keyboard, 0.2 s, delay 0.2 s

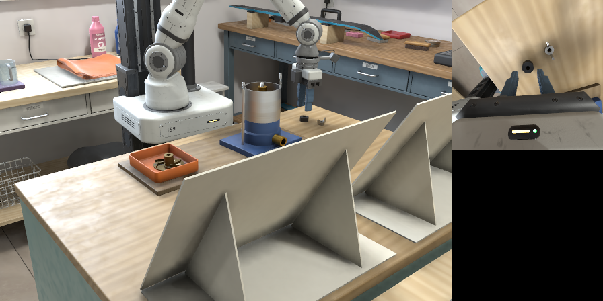R 243 478 1483, 0 100 1, 33 1 -94, 38. Camera 532, 0 39 92, 100 0 0

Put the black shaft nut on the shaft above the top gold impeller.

> d1 f16
